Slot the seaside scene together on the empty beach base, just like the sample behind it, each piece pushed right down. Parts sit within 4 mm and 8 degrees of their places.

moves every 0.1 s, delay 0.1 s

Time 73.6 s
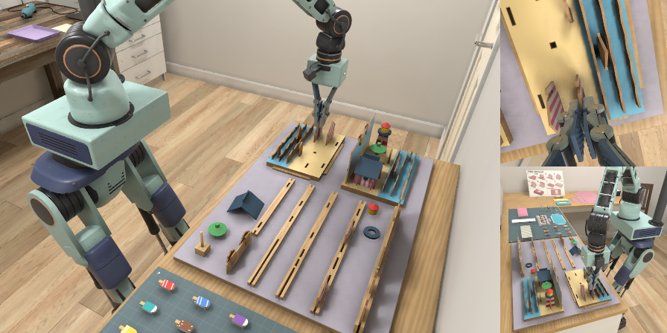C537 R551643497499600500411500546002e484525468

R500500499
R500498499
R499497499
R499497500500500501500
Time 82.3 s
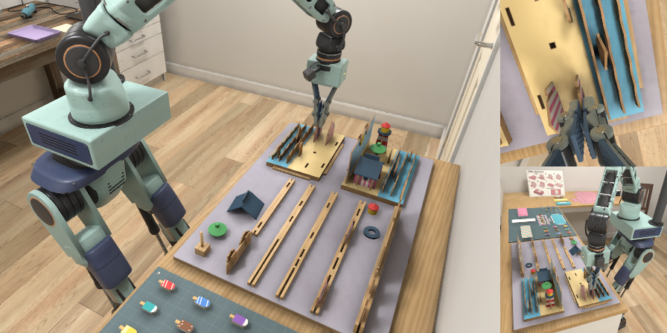C537 R551643497499600500411499546002e484525468

R499504499
R499503499
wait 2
R499500500
R499498500
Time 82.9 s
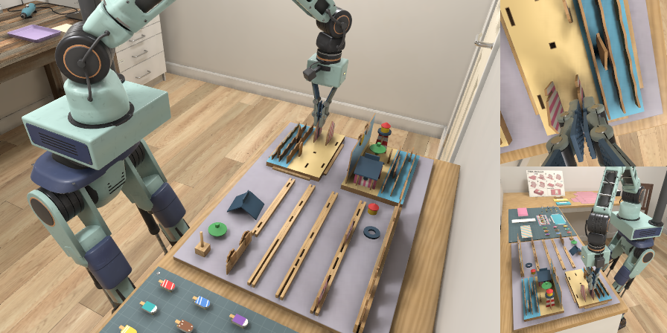C537 R551643497499600500411499546002e484525468

R500497499
R502497498
R502499498500500501500
R501500499
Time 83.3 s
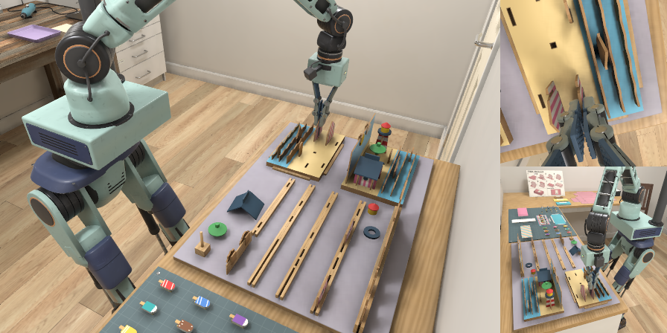C537 R551643497498600500411498546002e484525467

hold
hold
hold
hold
R500501499499500499500
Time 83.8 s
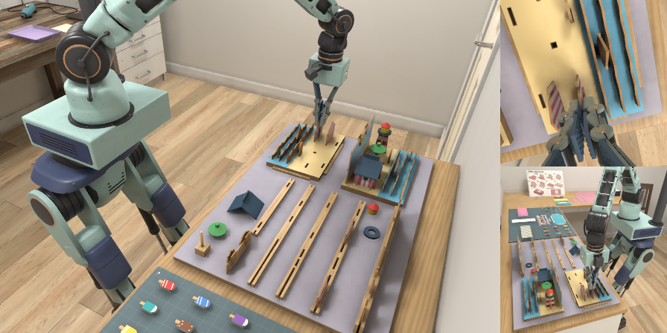C537 R551643497498600501411498546002e485525467

R500503499
R500505499
R500506499
R500505499
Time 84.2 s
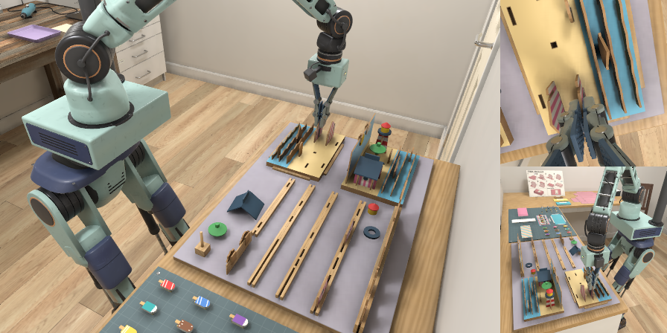C537 R551644497499600500411499546002e484525468

R500504499
R500503499
hold
hold
R500500500
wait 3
